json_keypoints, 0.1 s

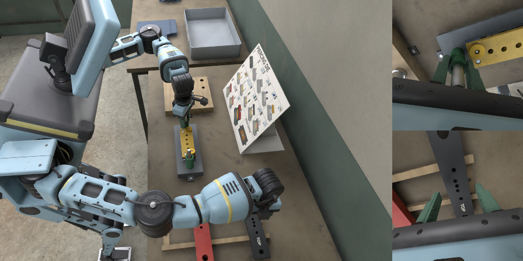R 677 -338 887, 0 0 -100, 100 0 0, 66. L 481 108 899, 1 0 -100, -50 -87 -1, 31. Base. Camera 446 -709 1757, 7 66 -75, 99 -11 -1
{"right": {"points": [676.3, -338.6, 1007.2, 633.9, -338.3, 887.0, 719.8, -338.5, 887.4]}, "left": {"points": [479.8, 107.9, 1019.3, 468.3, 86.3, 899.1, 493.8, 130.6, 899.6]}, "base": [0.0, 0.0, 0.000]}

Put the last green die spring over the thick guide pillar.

{"right": {"points": [674.9, -338.6, 982.4, 632.3, -338.3, 862.2, 718.2, -338.5, 862.5]}, "left": {"points": [479.7, 108.0, 1018.9, 475.9, 99.8, 898.8, 485.9, 117.1, 899.0]}}
